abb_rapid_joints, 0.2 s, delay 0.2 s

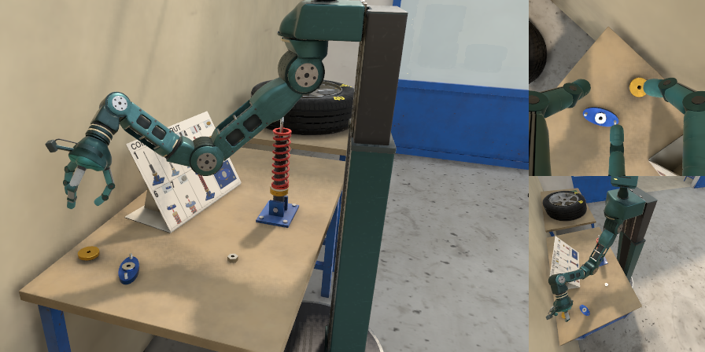R joints -20 43 88 40 -94 117, 595 274 922, 31 17 -94, 7 -99 -15, 70, tips 0 -43 153, 37 22 153, -37 22 152. Torso joints 575. Base. Camera 5 1219 1450, 12 -90 -41, -99 -14 2
MoveAbsJ [-20.2,42.9,88.0,40.5,-94.1,117.4], vmax, fine, tool0;
g_MoveTo 69.6;
Set_thumb [0.0,-42.9,152.8];
Set_index [37.4,21.6,152.6];
Set_middle [-37.5,21.6,152.4];
Set_torso [574.6];
Set_base [0.0,0.0,0.0];

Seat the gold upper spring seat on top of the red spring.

MoveAbsJ [-20.3,42.8,88.2,40.5,-94.1,117.4], vmax, fine, tool0;
Set_thumb [0.0,-43.0,152.8];
Set_index [37.5,21.6,152.5];
Set_middle [-37.6,21.6,152.3];
Set_torso [529.0];
Set_base [-0.1,0.0,0.0];
